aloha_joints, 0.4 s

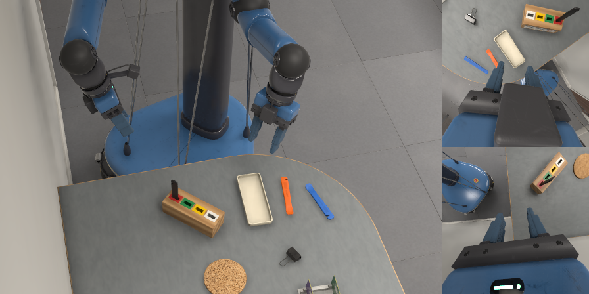R joints -32 42 56 22 -95 72, 543 166 211, -17 33 -93, 63 76 16, 47. L joints 46 4 113 15 -105 -42, 404 468 199, 32 -4 -95, -4 -100 3, 47. Torso joints 845. Camera 1390 880 1549, -54 -29 -79, -51 86 4
[0.800, 0.074, 1.964, 0.267, -1.830, -0.740, 0.50, -0.553, 0.725, 0.982, 0.378, -1.666, 1.259, 0.50, 0.845]

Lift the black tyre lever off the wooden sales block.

[0.863, 0.012, 2.015, 0.377, -1.758, -0.796, 0.50, -0.558, 0.751, 0.874, 0.493, -1.505, 1.484, 0.50, 0.845]
